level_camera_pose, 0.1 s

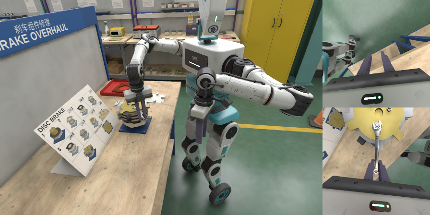R -130 559 788, 3 100 2, 93 -4 36, 15. L 134 518 570, 0 100 0, -52 0 -85, 36. Base. Camera 707, -3 54 84, 100 6 0
R467640447503600502593496536015 L534629393500600500448500415036 B500500500

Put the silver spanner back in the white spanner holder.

R468639446500600500590500544000 L533630392500600500448500415036
